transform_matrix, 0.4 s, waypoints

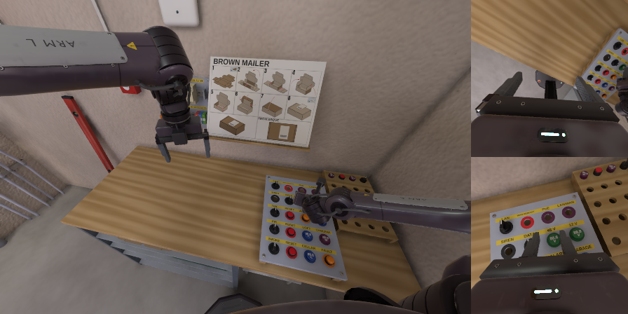R 453 -386 130, 60 -38 -71, -53 -85 1, 40. L 513 65 400, 0 0 -100, 0 -100 0, 110. Base. Camera 137 -17 734, 71 -13 -69, -18 -98 0
right matrix: 0.603 -0.529 0.597 0.453 -0.371 -0.849 -0.377 -0.386 0.706 0.006 -0.708 0.130; gripper: 0.040
left matrix: 1.000 0.000 -0.003 0.513 0.000 -1.000 0.003 0.065 -0.003 -0.003 -1.000 0.400; gripper: 0.110
base: 0.000 0.000 0.000

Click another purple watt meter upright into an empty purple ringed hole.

right matrix: 0.602 -0.527 0.600 0.530 -0.370 -0.850 -0.376 -0.527 0.708 0.004 -0.706 0.124
left matrix: 1.000 0.000 -0.002 0.513 0.000 -1.000 0.002 0.065 -0.002 -0.002 -1.000 0.400
base: 0.000 0.000 0.001
